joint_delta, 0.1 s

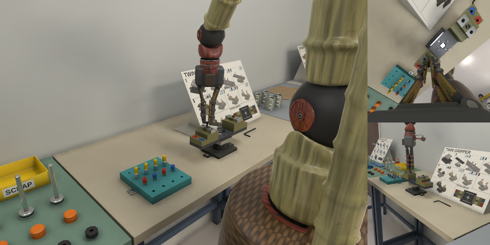R joints 33 3 35 101 0 40 -160, 440 -268 151, 0 0 -100, -81 -59 0, 8. Torso joints 262. Camera -35 507 504, 55 -74 -38, -80 -60 1

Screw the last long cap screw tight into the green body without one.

R501501503501500493499492
